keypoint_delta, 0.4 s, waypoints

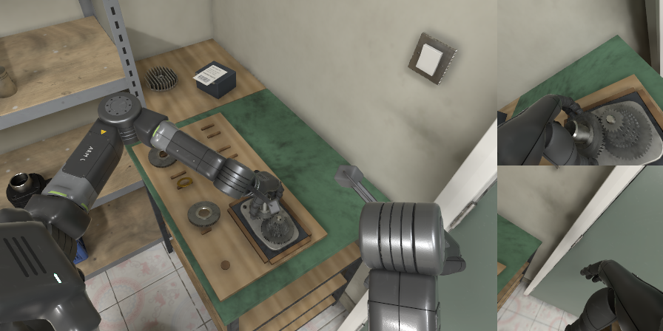R 244 495 228, 0 100 0, 89 0 45, 96, tips 15 -12 123, 21 106 124, 4 106 125, -13 107 122, -28 104 102. L 59 770 523, 0 100 -1, -67 -1 -74, 75, tips 15 0 124, 24 -90 125, 6 -90 125, -10 -42 56, -22 -41 51. Base. Camera 842, 1 76 65, 100 -2 0

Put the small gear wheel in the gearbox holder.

R500500500500500501500500501 L499486500489499487511500511t500508500i500489500m500488500r500501504l500501503 B500501500
